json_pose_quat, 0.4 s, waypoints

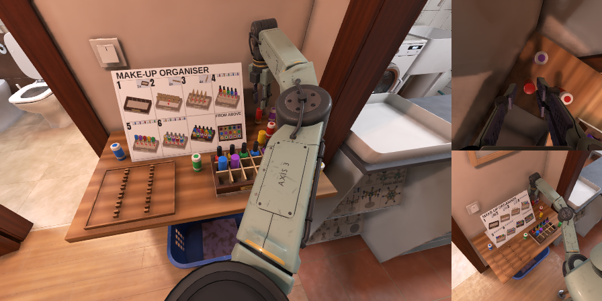R 910 -132 109, 8 -10 -99, -74 -67 1, 37. Base. Camera 238 1 476, 72 1 -70, 1 -100 0
{"arm": {"position": [0.910, -0.132, 0.109], "rotation": [0.029, 0.912, -0.405, 0.059], "gripper": 0.037}, "base": [0.000, 0.000, 0.000]}

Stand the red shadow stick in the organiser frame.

{"arm": {"position": [0.908, -0.132, 0.103], "rotation": [0.030, 0.912, -0.404, 0.063]}}
